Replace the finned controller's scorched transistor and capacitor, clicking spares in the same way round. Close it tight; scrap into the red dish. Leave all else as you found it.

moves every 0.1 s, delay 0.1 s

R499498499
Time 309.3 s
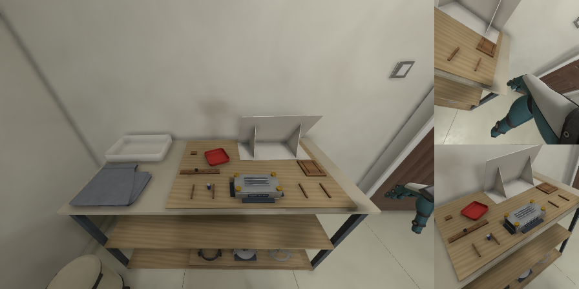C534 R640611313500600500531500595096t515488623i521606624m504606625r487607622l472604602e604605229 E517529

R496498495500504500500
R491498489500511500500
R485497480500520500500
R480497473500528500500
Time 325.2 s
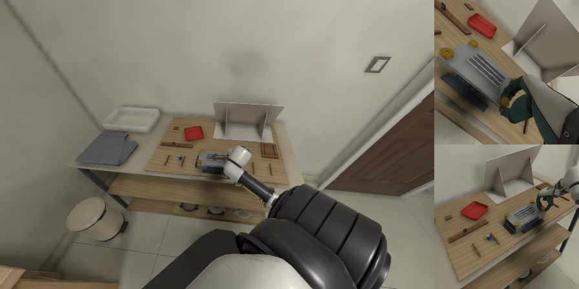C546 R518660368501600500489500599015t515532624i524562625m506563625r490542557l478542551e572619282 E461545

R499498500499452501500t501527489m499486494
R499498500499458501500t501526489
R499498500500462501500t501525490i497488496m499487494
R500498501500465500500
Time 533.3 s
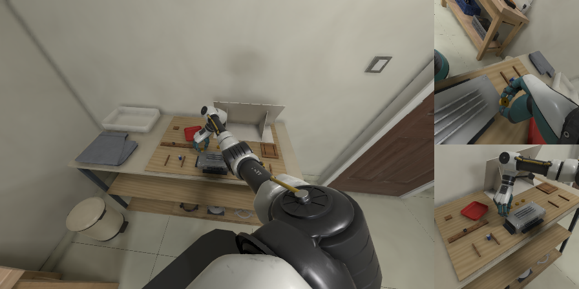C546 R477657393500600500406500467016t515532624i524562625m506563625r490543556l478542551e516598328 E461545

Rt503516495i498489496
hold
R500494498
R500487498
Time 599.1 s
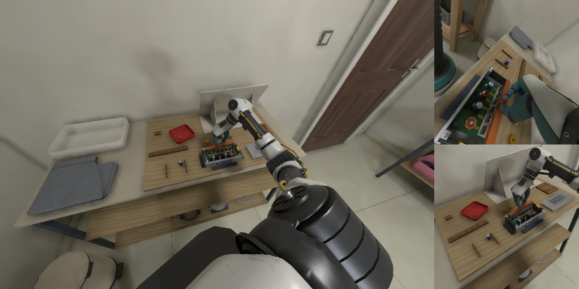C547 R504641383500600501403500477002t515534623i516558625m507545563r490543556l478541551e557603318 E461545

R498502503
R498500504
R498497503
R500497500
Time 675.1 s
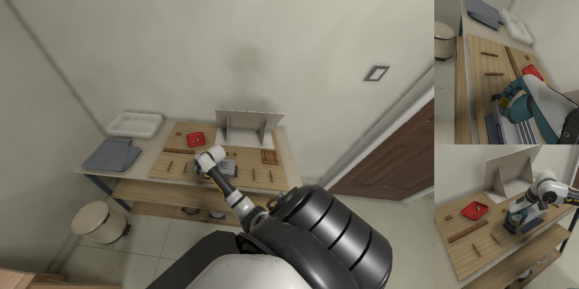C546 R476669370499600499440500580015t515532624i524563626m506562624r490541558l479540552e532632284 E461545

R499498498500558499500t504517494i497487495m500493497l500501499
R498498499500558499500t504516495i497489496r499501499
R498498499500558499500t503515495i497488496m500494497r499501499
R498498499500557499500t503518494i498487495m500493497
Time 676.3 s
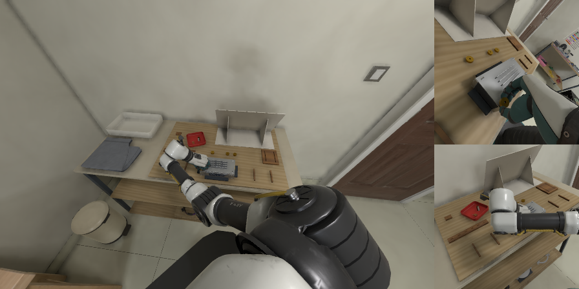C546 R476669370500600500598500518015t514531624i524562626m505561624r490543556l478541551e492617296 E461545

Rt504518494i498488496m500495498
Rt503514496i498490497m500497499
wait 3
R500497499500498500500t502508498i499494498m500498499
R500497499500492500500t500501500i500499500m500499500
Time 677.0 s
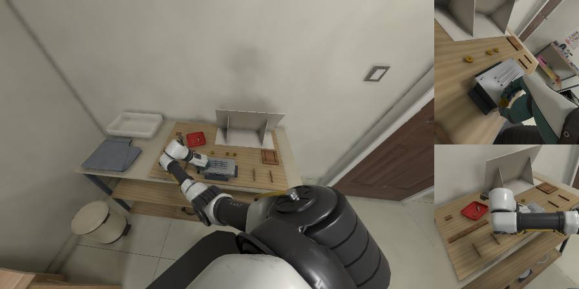C546 R476669370500600500598500518016t515530624i524562626m506561624r490543556l478541551e492617296 E461545

R500498499500474500500t500498500i500502500m500502500
R500498499501455500500t500496500i500504500m500504500
R500499498501444500500t500494500i500508500m500507500r500499502l500499501
R500498497501441500500i500506500m500508500r500498503l500499503
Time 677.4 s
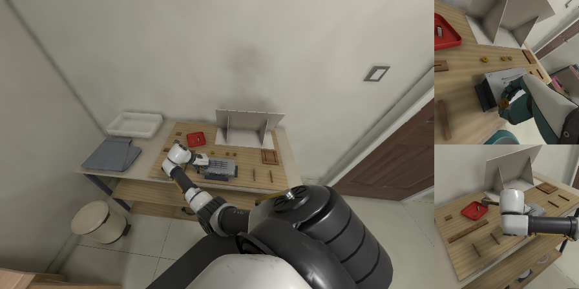C546 R476669370500600500582501557023t515527624i524566626m506565625r490543556l478541551e496623289 E461545

R501498498501441500500t500498500m500504501r500499503
R501499499501441500500r500499506l501499506
R500499499501441500500i500500499r500499505
R500499499500441500500m501500500r500499505
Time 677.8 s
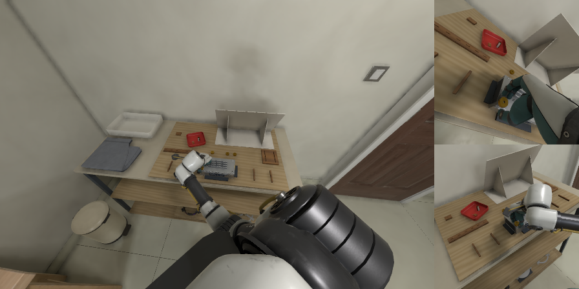C546 R476669370500600500515500599032t515524624i524570626m506570626r490541562l478540556e510631278 E461545

R500499499500441500500r500500502l500500502
R500499500500443501500r500500502
R499499499500443501500
R499498499499444501500
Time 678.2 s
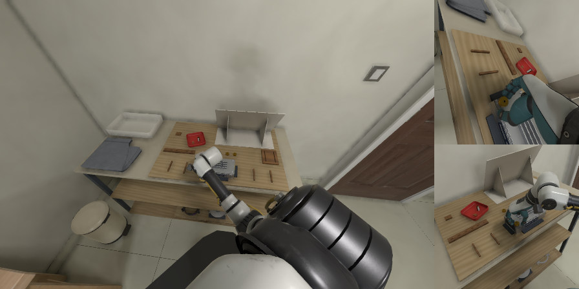C546 R476669370501600501440500580032t515524624i524570625m507570626r490540566l478539559e527633281 E461545

R499498500499443501500
R499498500499442501500
R499498500499441501500
R499498500499441500500
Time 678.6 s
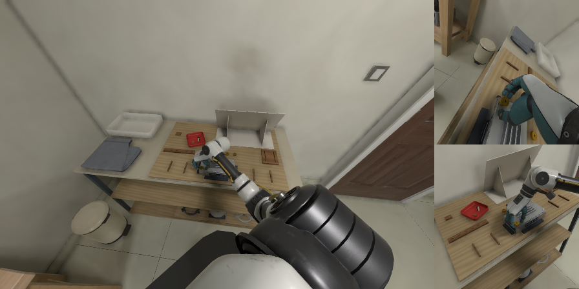C546 R476669370501600501401501514032t515524624i524570625m507570626r490540566l478539559e537626297 E461545

R499498500498441500500
R499497499498443500500
R499496498498459501500
R500497497499480500500
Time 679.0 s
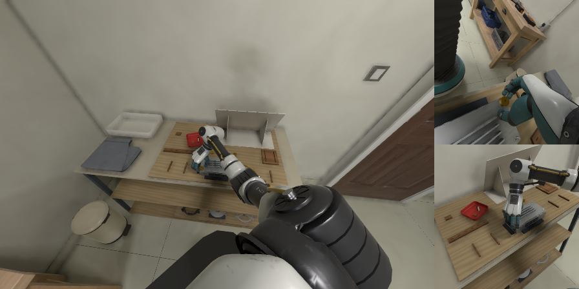C546 R476669371500600501420501440032t515524624i524570625m507570626r490540566l478539559e524616313 E461545

hold
R501497498
hold
Rt500505500i500493500m500494500
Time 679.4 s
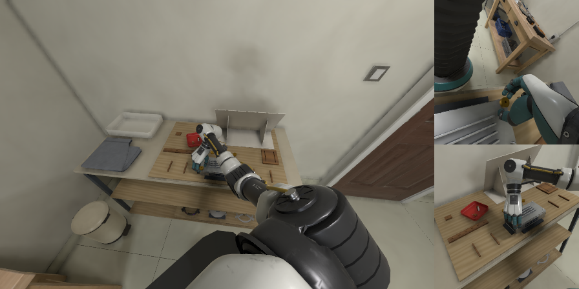C546 R476669370500600501426500433032t515524624i524570625m507570626r490540566l478539559e519613316 E461545

R499499499499501500500i500491500
R499498498499502500500t500505500i500496500m500494500
R499498498500503500500t500504500i500498500m500495500
R500498498500505500500t500504500i500501500
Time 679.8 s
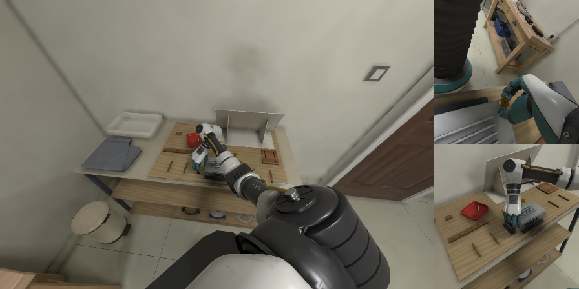C546 R476669370500600499425500434021t515529624i524564625m507564626r490540566l478539559e519613316 E461545

R500498499500508500500t500502499i500499500m499498499
R501498499500515500500t501515495i499493498m499492496r500500498l501500499
R501499498501532500500t503527490i498486496m499485493r500500497l501500497
R501499498501548499500t504532486i497484494m499482491
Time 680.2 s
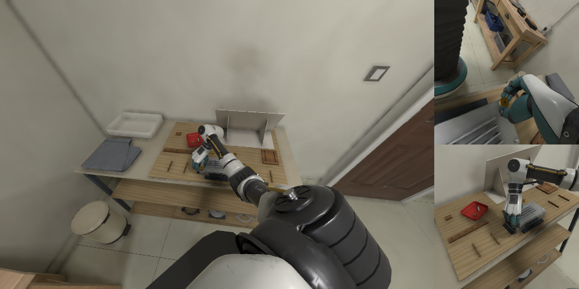C546 R476669370500600499415500447017t515531624i524563625m506564626r490540565l479539559e522615314 E461545

R500498498500556500500r500500497l501500497
R500498498500558500500i497484494m499481491r500500497
R500498498501558500500t504529487m500482492l500500498
R499498498501557500500t503527488i498485494m500483492r500500497l500500498
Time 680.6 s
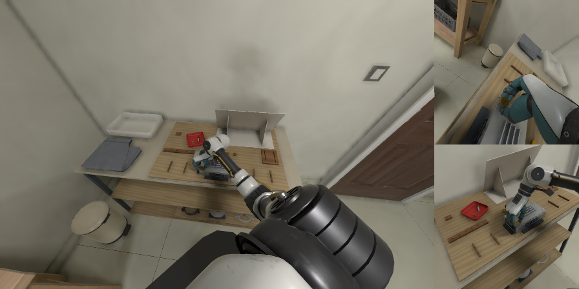C546 R476669370501600499404501529014t515533623i524562625m505562625r490540561l479540555e537627296 E461545

R499498498501557500500t503525490i498486495m501485494l500500498
R499498498501556500500t503522492i498487496m500487495r500501497l500501498
R499498499501556499500t503520493i497489497m500488495l500501498
R499498499500557499500t503518494i497490497m500489495r500501498
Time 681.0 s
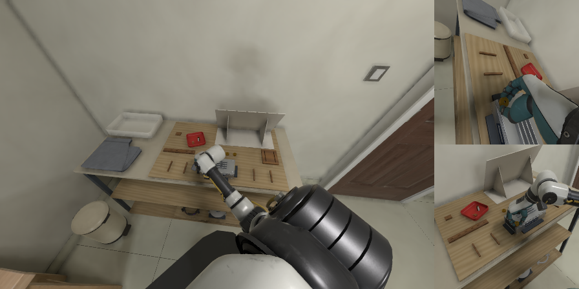C546 R476669370499600499443500582015t514533624i525562625m506562626r490541558l479540553e531632284 E461545

R499498499500558499500t502515495i498491497m501490496r500501499l500501499
R499499499500559499500t501514495i498492497m501492496l500501499
R499499499500559498500t501513496m500492497r499501499
R499498499500558498500t502514496r499501499
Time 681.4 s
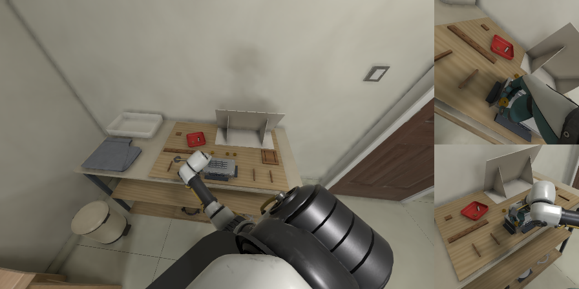C546 R476669370498600499519501598016t515531624i524562625m507562625r490542557l478541551e514632277 E461545

R499498499500558498500t503520493i498490496m499489495r500501499
R499498499500558499500t503523491i498489496m499488494
R499498499500557499500t503524491
R500498499500552500500t503525490i497488496m500488494
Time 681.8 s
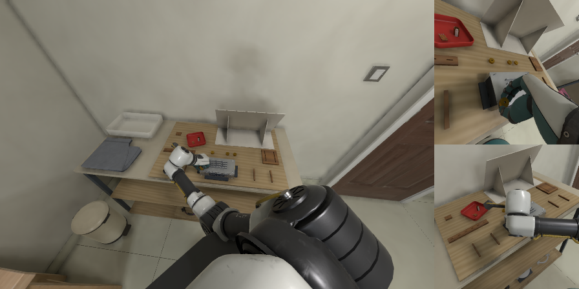C546 R476669370500600500584500555015t515532624i524561625m505561625r490543556l478542551e499625286 E461545

R500497499500533500500t504527489i497487495m500487494
R501497499500514500500
hold
Rt503525490i498487496
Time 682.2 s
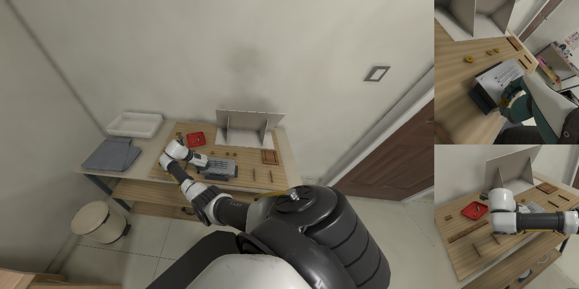C546 R476669370500600500598500518015t514532624i524561625m505561625r490543556l478542551e492617296 E461545

Rt503523491i498489496m501489495
R500498499500498500500t501512497i499494498m501495498
R500498499500496500500t500499500i499500500m499500500
R500498499500482500500t500498500i500503500m499502500
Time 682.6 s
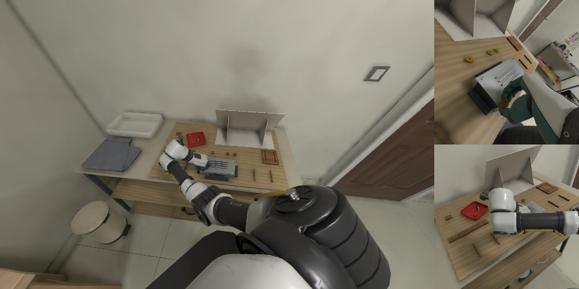C546 R476669370500600500598500519016t515531624i524562625m506562625r490543556l478542551e492617296 E461545

R500498499500461500500t500496500i500504500m499504500
R500498498500446500500t500494500i500507500m501507500r500499502l500499502
R500498497500441500500i500505500r500499504l500499503
R500498497501441500500r500497505l501497504
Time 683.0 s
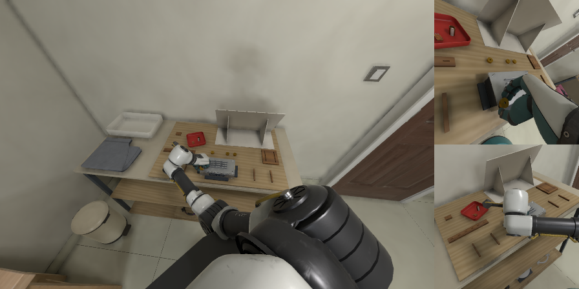C546 R476669370500600499575501567028t515525624i524568625m505568625r490542557l478541552e498624287 E461545

R500499498501440501500t500499500m501501500r500499506l501499505
R500499499501441501500
R500498500501441501500r500501503l500500503
R500498500501441501500r500500502
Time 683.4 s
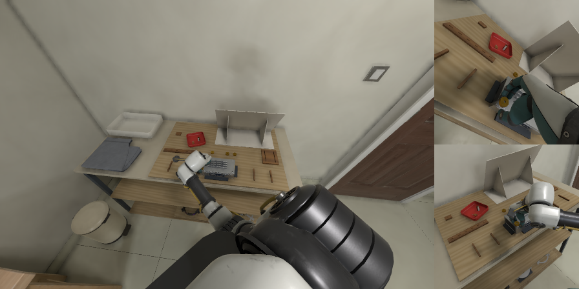C546 R476669370500600499503501600031t515523624i524569625m506570625r490540564l479540557e512632277 E461545

R500498499500442501500r500500502l500500502
R499498499500443501500
R499498499500444501500
R499497500500444501500
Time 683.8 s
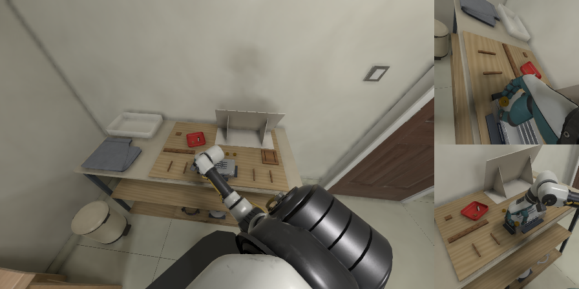C546 R476669370501600500431501572031t515523624i524569625m506570625r490541566l478539559e530632283 E461545

R499498500499442501500
R499498500499441501500
R499497500499441501500
R499497500499442501500
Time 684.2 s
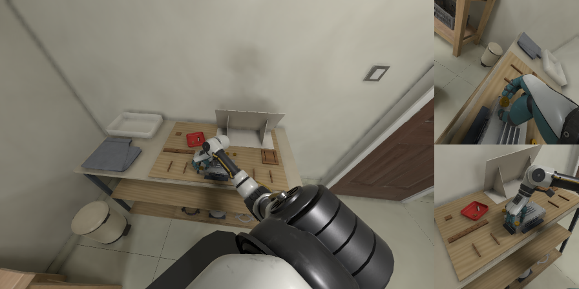C546 R476669370501600501400501501031t515523624i524569625m506570625r490541566l479539560e536625300 E461545

R499497500499442501500
R498497499499450501500
R498496498499471501500
R499497497499489500500
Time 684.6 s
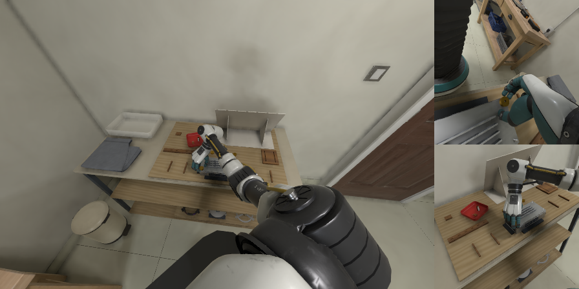C546 R476669370500600501424500435031t515523624i524569625m506570625r490541566l478539560e522615314 E461545

hold
hold
R500498499500502500500t500503500i500498500m500497500
R499498499500503500500t500505500i500492500m500495500
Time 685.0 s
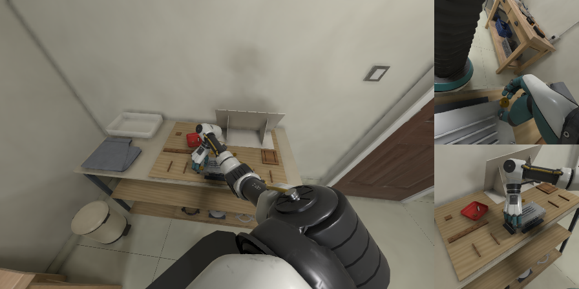C546 R476669370500600500426500432031t515523624i524569625m506569625r490541566l478539560e518613316 E461545

R500498499500503500500i500497500m500495500
R500498499500504500500t500504500i500496500m500495500
R500498499500507500500t500504500i500501500m500496500
R500498498500513500500t500504500m500499500
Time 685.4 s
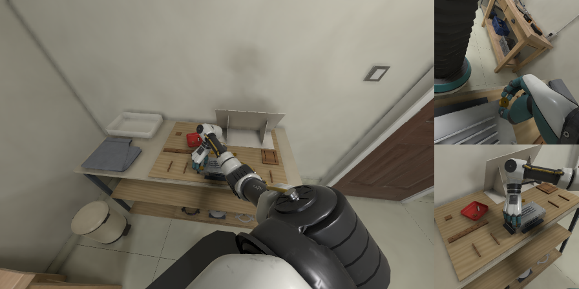C546 R476669370500600500423500437020t515529624i524565625m506564626r490541566l479539560e520613315 E461545

R501499498500529500500t500499500m500499499
R501499498500545500500t501509498i499495499m500494498r500500499l500500499
R501499497500555500500t503519494i498490498m500489496r500500497l501500497
R500498497500557500500t504529488i498485495m499484493
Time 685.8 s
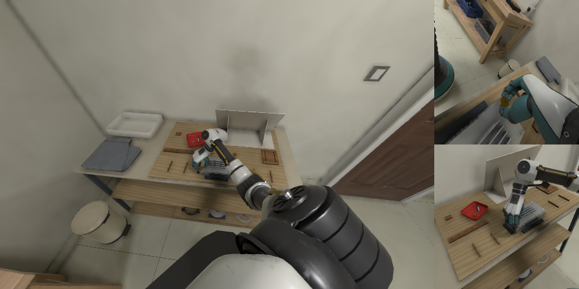C546 R476669370500600500403500477018t514531624i524564625m506563626r490541565l478539559e530619309 E461545

R500498497500558500500t505532485i498484494m499482491r500500497l501500497
R499498497501558500500t505530486r500500497l500500498
R499498498501557500500l500500498
R498498498501556500500t504528488i497486495m499483492r500500497l500501498
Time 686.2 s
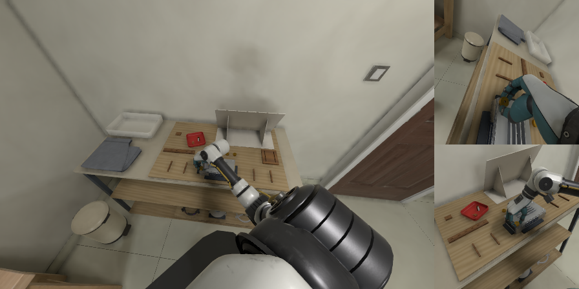C546 R476669370500600499415501553016t515532624i524563625m507563625r490540561l479539555e536628292 E461545

R498497498501556499500t504526489i497487496m499484493l500501498
R498497498500558499500t504525490m499486494r500501497l500501498
R498498498500558499500t504523491i498488496m498487494l500501498
R498498499501558499500t504521492m498488495r499501498l500501498
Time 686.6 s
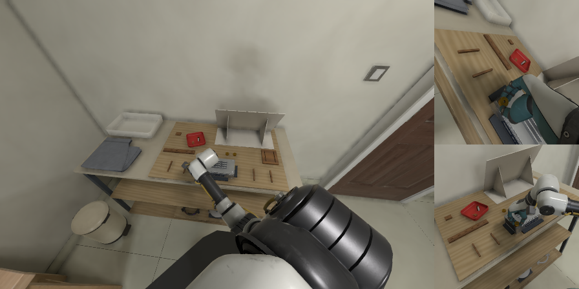C546 R476669370499600499476501597015t514532623i524563625m507562625r491541558l479541553e523633279 E461545

R498498499501558499500t504520492i498489496m499489495
R498498500500559499500t504520493m500490496r499501499
R498498500500558499500t503520493
R498497500500558498500t503523491i499488496m500490495r500502499
